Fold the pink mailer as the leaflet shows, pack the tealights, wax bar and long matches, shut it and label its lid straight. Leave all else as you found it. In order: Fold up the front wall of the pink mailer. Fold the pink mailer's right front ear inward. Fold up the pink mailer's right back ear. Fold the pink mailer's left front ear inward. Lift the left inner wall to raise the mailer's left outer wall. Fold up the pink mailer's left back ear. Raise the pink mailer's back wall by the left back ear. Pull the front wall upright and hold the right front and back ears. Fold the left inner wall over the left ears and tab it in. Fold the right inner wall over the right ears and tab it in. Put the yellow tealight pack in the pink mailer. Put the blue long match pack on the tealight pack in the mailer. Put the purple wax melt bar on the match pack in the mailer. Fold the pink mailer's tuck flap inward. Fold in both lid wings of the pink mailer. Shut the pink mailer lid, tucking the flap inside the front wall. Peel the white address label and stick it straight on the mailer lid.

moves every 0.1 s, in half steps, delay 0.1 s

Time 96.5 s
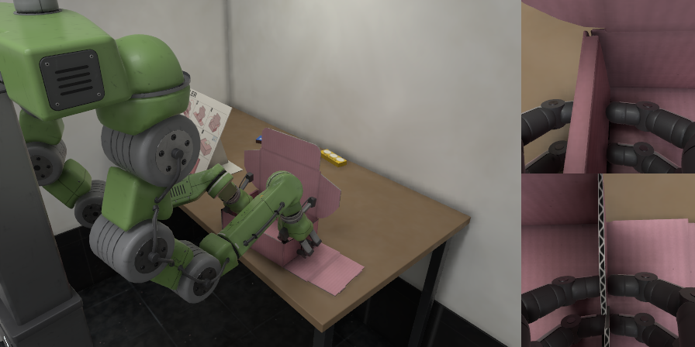C529 R530685475524594526574500432000t518491629i518506629m482507630r482492630e466638402 L493685521534578553576511435006t518505628i518483630m482484630r482506628e398641466

Rt500507497i500488494m500488493r500513493 L489526504500504497500t500493496i500517490m500517490r500485492
Rt500500499i500499500m500499500r500501500 L489522504497506498500t500490493i500521487m500521487r500482488
Rt500499500i500501500m500501500r500499500 L489516504495506496500
Rt500498500i500502500m500502500r500498500 L490510503494508495500i500521487r500482488
R498498499t500498501i500502500m500502500r500498500 L492504501492508494500m500522486
R496466495t500497500i500503500m500503500r500498500 L492498501492508494500
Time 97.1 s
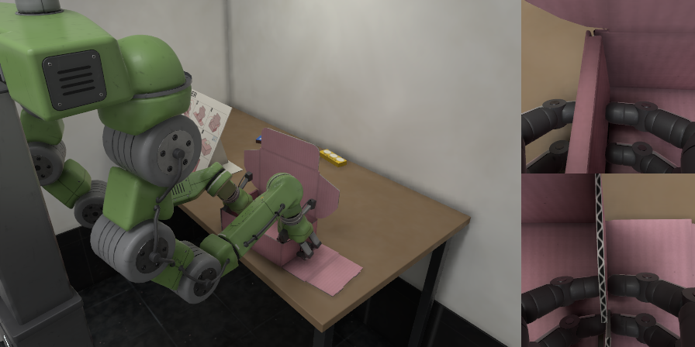C529 R530687475523594525574500433001t518490628i518507629m482508631r482491631e466638402 L493685521536578551575508434005t518504628i518484630m482484630r482505628e397641466

R494448491t500491501i500511501m500512500r500490500 L493496500492506497500
R494444488500502500500t500486501i500516501m500515500r500486500 L497496498
R494444488t500483502i500519501m500518500r500482500
R496444489t500488502m500513500
R496446489i500508500 L505500504498504499500
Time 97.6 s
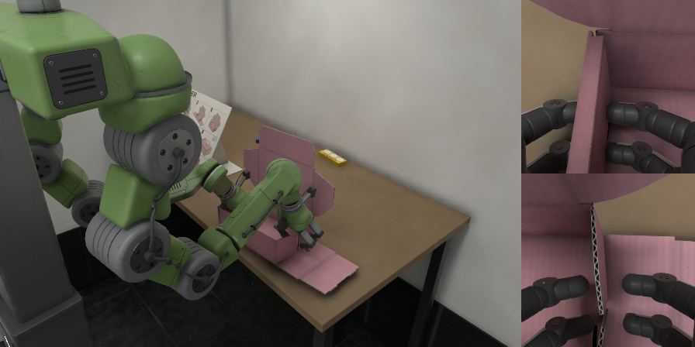C529 R529674473523594525574500432030t518476630i518521630m482522631r482478631e466635401 L492685521539580546573504432005t518504628i518484630m482484630r482505628e395641465

R496446489500502500500i500504500 L513500510498512499500
R500452473498502506500 L520498513498518499500
R511466443496504515500t500501499 L524498515500520497500
R521484423496506522500 L517502510501514498500
R525498416496506525500 L508506503500506500500
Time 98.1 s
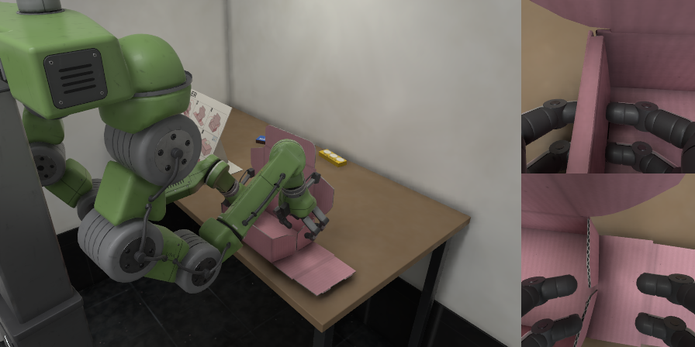C529 R530661466519595524572503431045t518469631i518530630m482530631r482470631e467631401 L497685524545580540564503424005t518504628i518484630m482484630r482505628e398640467

R531518423496506525500
R535538434496506525500 L497506498
R541552443496506525500e538488506 Le500502500
R542558451495506524500
R538554456496506519500
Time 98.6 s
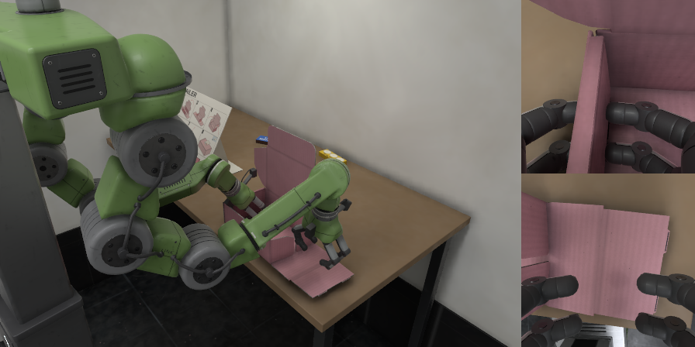C529 R538668446497598521566518427044t518470630i518530630m482530631r482470631e473627401 L498685524546579540562503422005t518504628i518484630m482484630r482505628e399641467

R532548461496504515500
R520534473497502510500
hold
R500502497
R497498500
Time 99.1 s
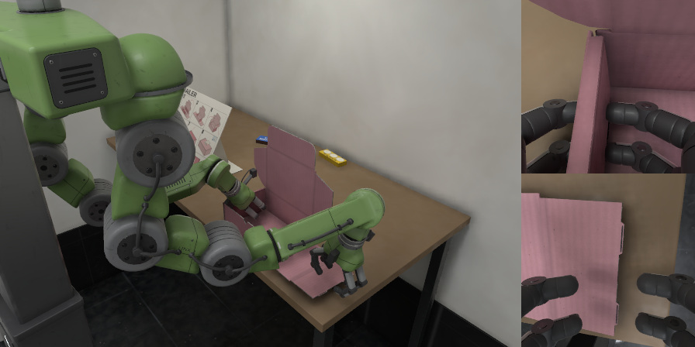C529 R545679438484597519561524424044t518470630i518530630m482530631r482470631e482626402 L498685524546579540562503422005t518504628i518484630m482484630r482505628e399641467

hold
L498506499
hold
R497498498
R496496495
hold
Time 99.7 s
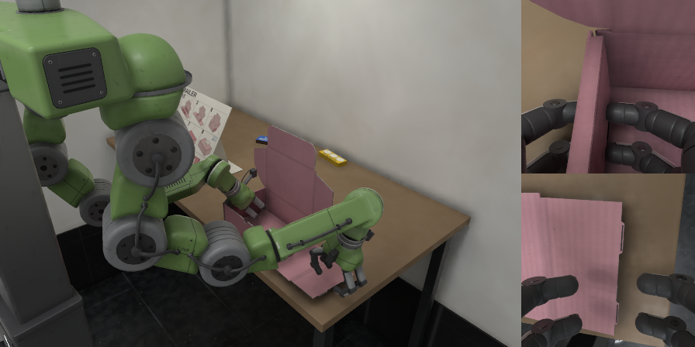C529 R545678438485597519561524424044t518470630i518530630m482530631r482470631e482627402 L498685524546579540562503422005t518504628i518484630m482484630r482505628e399641467

hold
R488500499500504500500 L497504500489500494500
R478498499500506500500 L496504502481500488500
R477498498500504500500 L494504501480500487500
R476500499500504500500 L494502501481500488500
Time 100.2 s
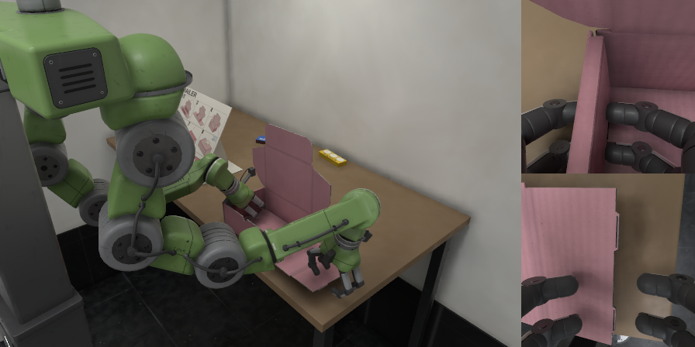C529 R543678437486597519559524423044t518470630i518530630m482530631r482470631e479627401 L498685524550579535562496422005t518504628i518484630m482484630r482505628e398641468

R476500512502504501500 L497504500488500493500
R475498526503502502500
R474498531504500505500 L498504499496500499500
R477500530
R483500522503500502500 L498504496
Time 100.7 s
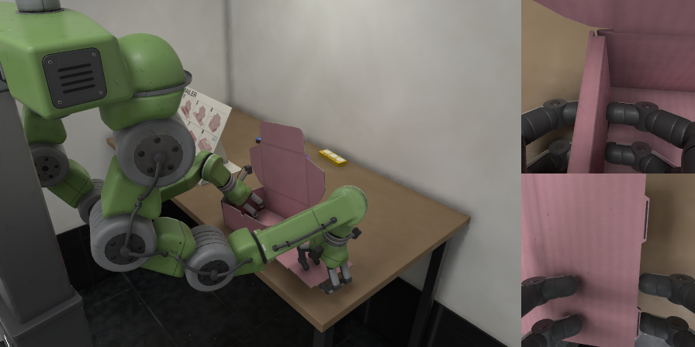C529 R537678441485597521557526422045t518470630i518532631m482533631r482471630e475628400 L498685525554579529562486422005t518505628i518484630m482484630r482504628e397641468

Ri500494499m500492499r500499501
Ri500491498m500488498
Rt501499501i500489498m500486497r500498501
R495500504i500488497m500484496
R506500492505498504500i500487497m500483496r500498502
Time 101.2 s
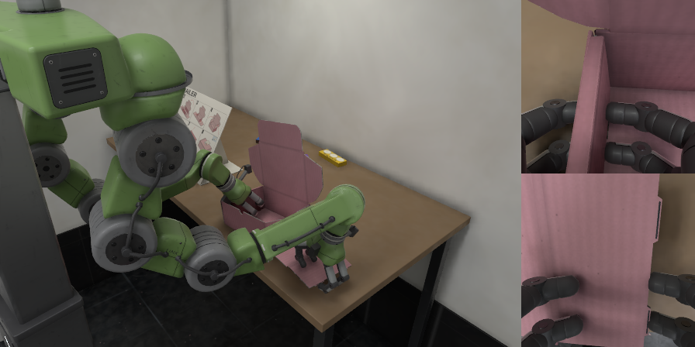C529 R535678443484596522556527422051t518471630i518537632m482539632r482471630e475628400 L498685525555579528561485422005t518504628i518484630m482484630r482504628e397641468

R517500480510498507500t500499501i500486497m500482496 Li500520488m500523484r500483486
R520502480516500509500t500498501i500493498m500490498r500501500
R514506485516500509500t500503500i500496499m500494499r500508497
R504506495510500507500t500506498i500495498m500494498r500513495
R494504505t500507497r500510496
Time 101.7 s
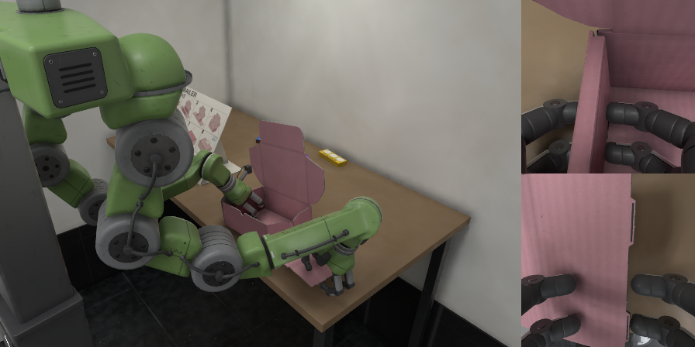C529 R539678440477592531555539426040t519469631i518525629m482525629r482470631e479628399 L498685525554579529562486423005t518504628i518484630m482484630r482504628e397641468

R486500515t499499500i500506502m500506502r500495502
R480496523t499496501m500509502
R478492523498500499500t499494502i500509502m500510502r500489504
R481490518497500498500t500498501i500504501m500504501r500493502
R487492510i500501500r500495501
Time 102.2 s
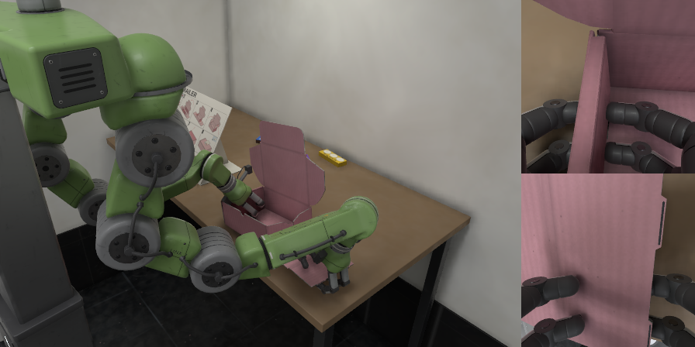C529 R535678444476592532554540426043t518470630i518529630m482530631r482471630e478629400 L498685525554579529562486423005t518504628i518484630m482484630r482504628e397641468

Rm500499500r500499500
Ri500499500r500502500
hold
R498500499498500499500m500499500
R492498507494500495500 L498506496502500504500
R486492515490500493500t500501500 L498506496507500508500
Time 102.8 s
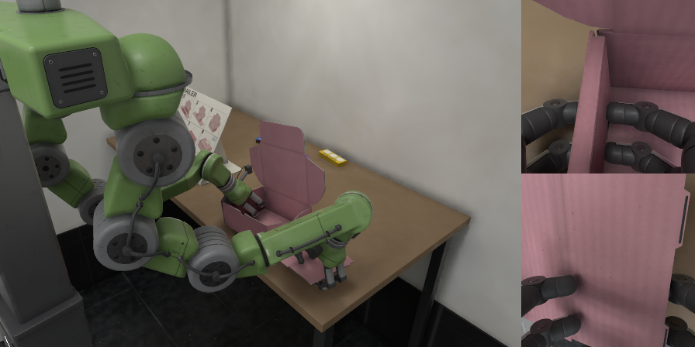C529 R534677445477592531554539426045t518470631i518530631m482531631r482469631e477629400 L498685525554579529562486423005t518504628i518484630m482484630r482504628e397641468

R483476520497500498500 L499506494511500508500
R483458520505500504500 L499506494511500508500
R478442529508500506500 L499506494510500510500
R469432541508500506500 L498506496510500510500
R458432556506500505500 L498506496
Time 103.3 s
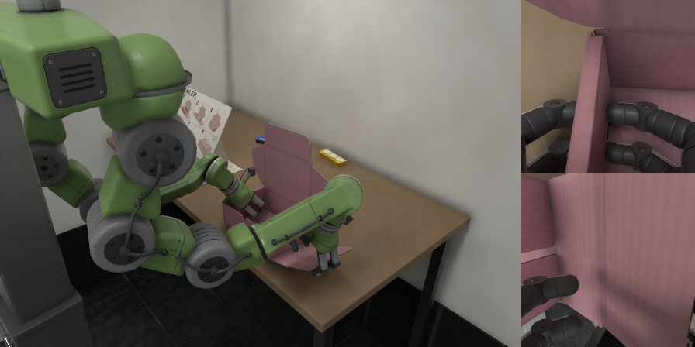C529 R530669451478593530555538425044t518470631i518531631m482530631r482470631e475626401 L498685524548579537562499422005t518504628i518484630m482484630r482505628e398641468

R451438565505500504500t500503500r500503500
R454458561t500505500r500509500
R461478551t500505500r500511500
R465488543502500501500r500506500
R463490545t500502500r500505500
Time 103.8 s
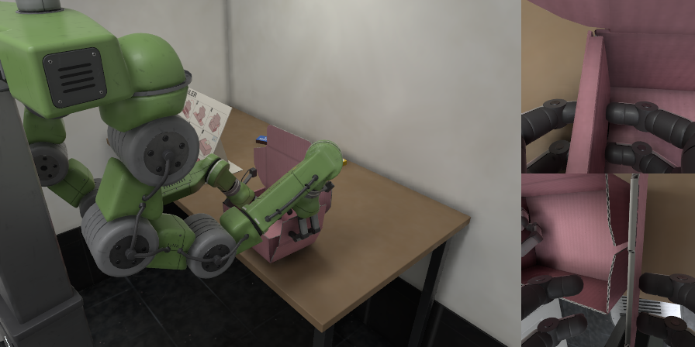C529 R518656466475591533554541426040t518475631i518531631m482531631r482476631e474624404 L498685524547579539562502421005t518504628i518484630m482484630r482505628e399641468

R457502557
R451516565t500502500
R461528551i500499500
R476536529t500502500i500499500m500499500r500501499
R485538516t500501498i500491499m500492499r500509494 L500506493499498502500
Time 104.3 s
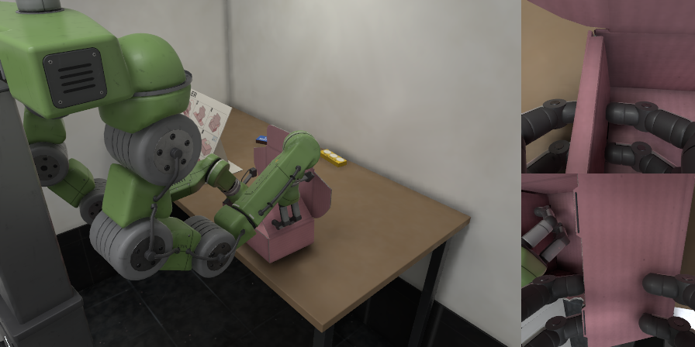C529 R509658480476592533553540426042t518477631i518535630m482534630r482479634e473628408 L498685525547579539562503421005t518504628i518484630m482484630r482504628e399641468

R496534505t500506496i500482495m500484495r500516491 L499506494
R500522497t500512493i500476490m500478490r500521487
R502506494t500512494i500479491m500480491r500517490
R507470488t500510496i500486495m500486494r500509495
R515440476t500506500i500494501m500494500r500500502
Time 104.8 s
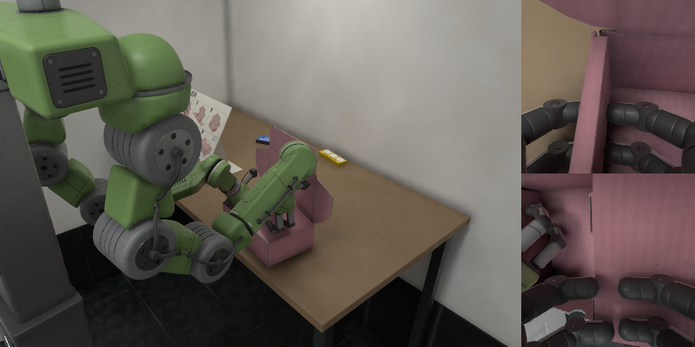C529 R507664482475591534554542427008t518488625i518512622m482513623r482499621e472631408 L498685525546579540562504422005t518505628i518484630m482483630r482504628e399641468

R536436459502502494500t500489506i500511510m500507507r500482509
R555452444503504490500t500486508i500511508m500508508r500483508 Lt500491494i500520489
R571474436505506486500t500489506i500511507m500508506r500485507
R575494434505506486500t500497501r500491503
R567504445502506487500t500501500i500502501r500494502
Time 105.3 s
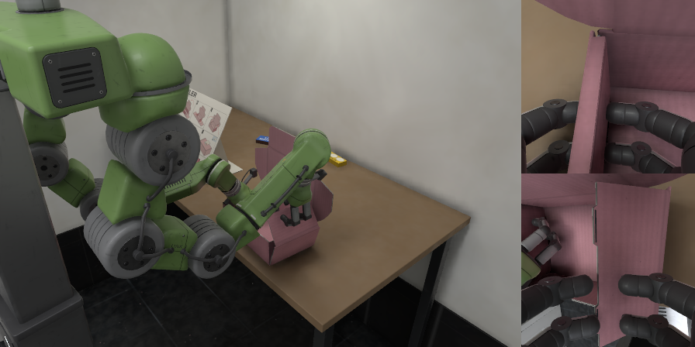C529 R519652470482591537554541426020t518480631i518517629m482518630r482483630e474625405 L498685524546579540562503422005t518505628i518484630m482483630r482504628e399641468

R555506457501504488500
R549506462503504490500
R544506465502504491500
R526504479r500501500
R509502492500502497500
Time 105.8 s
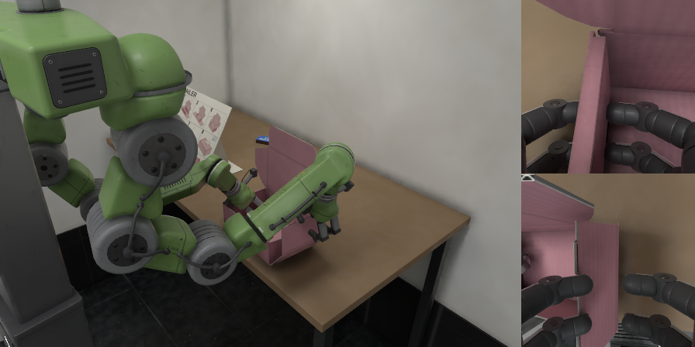C529 R534653458492591541555538425021t518481631i518519630m482519631r482478631e476626402 L498685524546579540562504422005t518505628i518484630m482483630r482504628e399641468

hold
Rr500501500
R498496499r500501500
R500484490497502498500r500502500
R501472478492504494500
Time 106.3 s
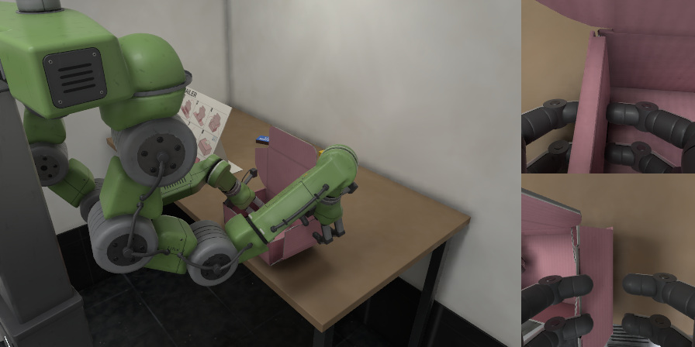C529 R536653457494591540555537425021t518481631i518519630m482519631r482480631e476626402 L498685524546579540562504422005t518504628i518484630m482483630r482504628e399641468

R509482469489502492500
R518496466489500492500
R514502478492500494500
Lt500491495m500524483
hold
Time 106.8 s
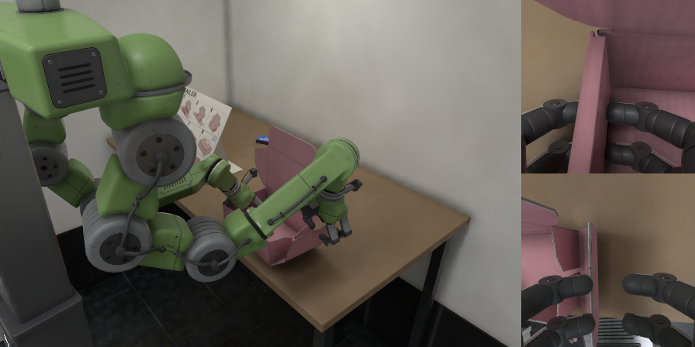C529 R539650450500594533555528421021t518481631i518519630m482519631r482481631e475623401 L498685524546579540562503422005t518504628i518484630m482483630r482504628e399641468

hold
R513510480495500496500
R526524462490500493500
R521546468
R510564483
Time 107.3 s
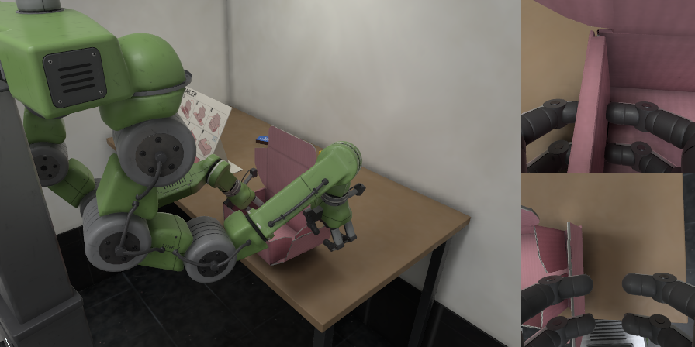C529 R542653446503596530556523420021t518481631i518519630m482519631r482481631e475624400 L498685524546579540562503422005t518504628i518484630m482484630r482504628e399641468

R502574494502500501500
R496570505503500502500
R484550521506500505500
R472528537511500506500
R467516543512500507500
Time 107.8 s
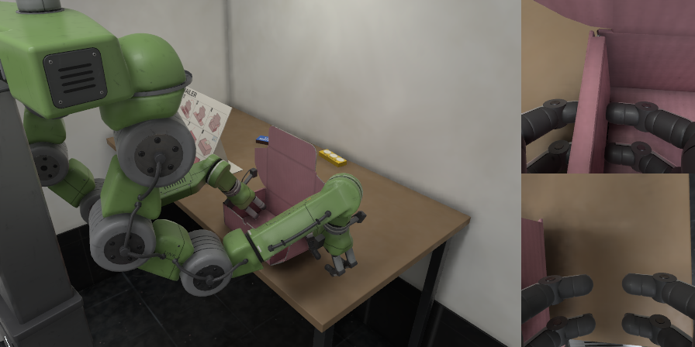C529 R542670446500595531556526421021t518481631i518519630m482519631r482481631e473631399 L498685524546579540562503422005t518504628i518484630m482484630r482504628e399641468

R466510545512500507500
R466492545511502508500r500500499
R466474545511500508500
R465470546511500506500
R463476549509500504500r500499500
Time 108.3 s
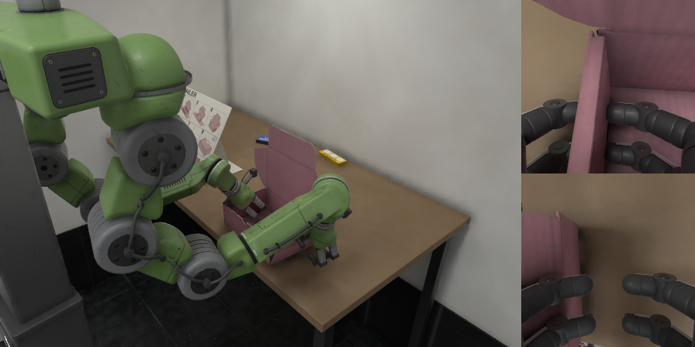C529 R533670459494591541553538424021t518481631i518519630m482519631r482482630e471633400 L498685524546579540562503422005t518504628i518484630m482484630r482504628e399641468

R460486553
R463494549r500498501
R473500535
R487506518
R492510511r500496502
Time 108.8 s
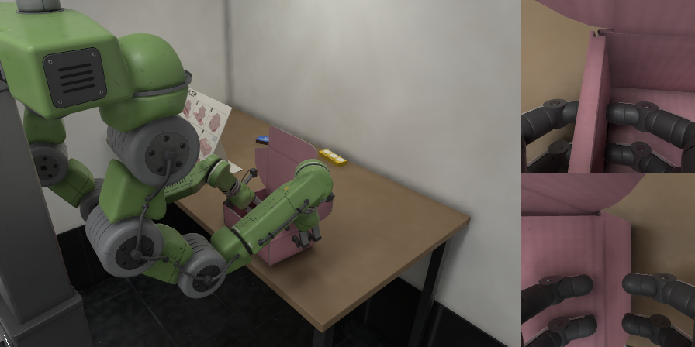C529 R524667471492589545552542426021t518481631i518519630m482519631r482484629e469634401 L498685524546579540562503422005t518505628i518484630m482483630r482504628e399641468

R493514510r500495503
R492522507496504492500r500494504
R495528504495504484500r500493504
R497522500497504488500r500492506
hold
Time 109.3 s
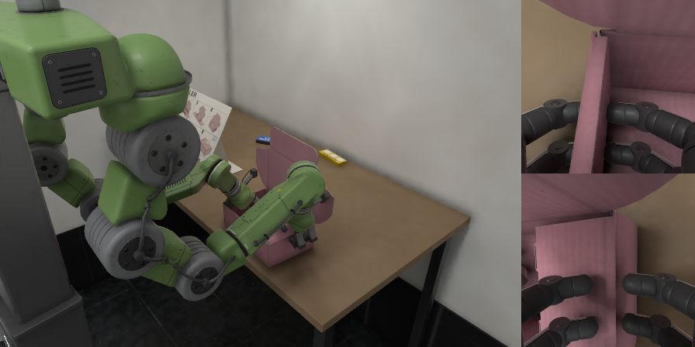C529 R523671474497590543553538424021t518481631i518519630m482519631r482483628e467635400 L498685524546579541562504422005t518505628i518484630m482483630r482504628e399641468

Rr500496504
hold
Rr500500502
R500506497498500496500r500501501
R502518501492502487500r500502501
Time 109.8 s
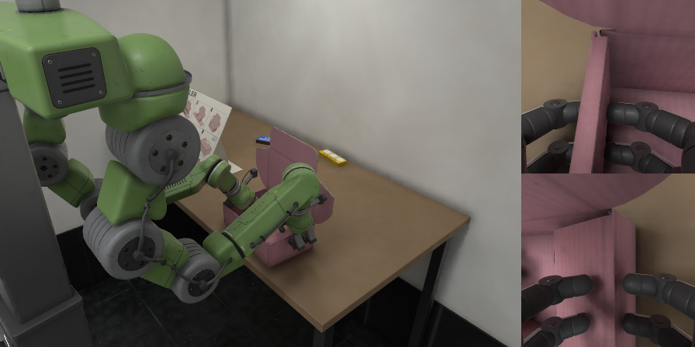C529 R523672474499590543553537424021t518481631i518519630m482519631r482476632e466636400 L498685524545579541562505422005t518505628i518484630m482483630r482504628e399641468

R505528504486504475500r500503500
R508534506485504466500r500504500
R510536507484504465500r500505499
R512538507483504467500r500506499
R514538508481502468500r500506498
